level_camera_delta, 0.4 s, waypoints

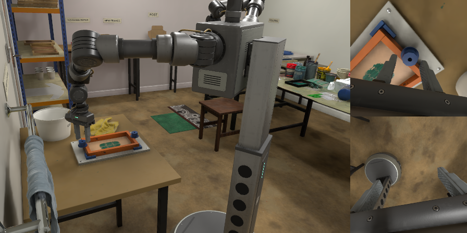R 232 302 1770, 0 100 0, 49 0 87, 110. L -382 570 1114, 1 100 0, -89 1 46, 46. Base. Camera 643, 2 37 93, 100 -4 0

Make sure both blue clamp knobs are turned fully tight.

R501500500 L634475569500456500500 B500500500
